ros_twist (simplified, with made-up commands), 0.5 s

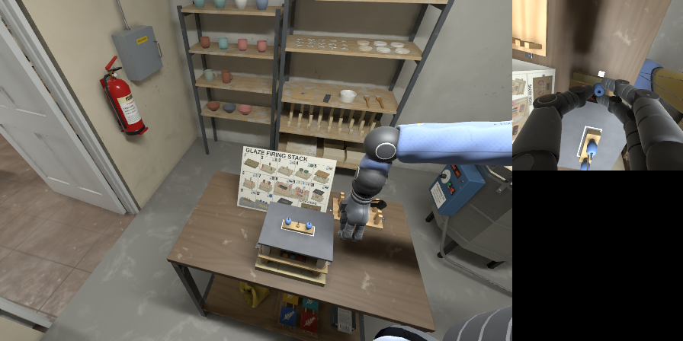R 478 -435 212, 0 0 -100, -95 32 0, 7, tips 0 -18 176, 15 15 178, -15 9 177. Base. Camera 134 -31 906, 71 -18 -68, -25 -97 -1

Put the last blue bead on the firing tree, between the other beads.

twist: {linear: {x: 0.080, y: 0.189, z: 0.126}, angular: {x: 0.01, y: 0.02, z: -0.25}}
gripper: {position: 0.000}
thumb: {thumb_x: 0.000, thumb_y: 0.000, thumb_z: 0.000}
index: {index_x: 0.000, index_y: 0.000, index_z: 0.000}
middle: {middle_x: 0.000, middle_y: 0.000, middle_z: 0.000}
cmd_vel: {linear: {x: 0.000, y: 0.000}, angular: {z: 0.000}}
